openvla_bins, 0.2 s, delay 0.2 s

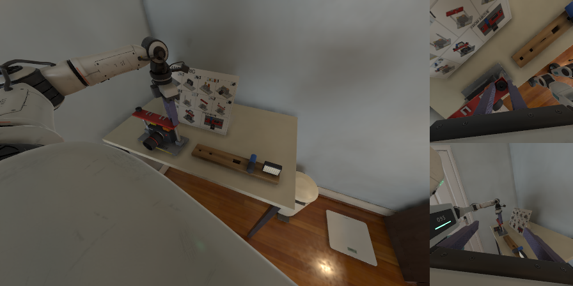R 354 33 195, -77 -42 47, 61 -30 73, 128. L -178 -101 619, 0 68 74, 58 60 -55, 35. Base. Head 38 48. Camera 1361, 0 -67 -74

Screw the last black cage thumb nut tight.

128 128 128 128 128 128 255 128 128 128 127 70 64 70 128 128 128 128 128
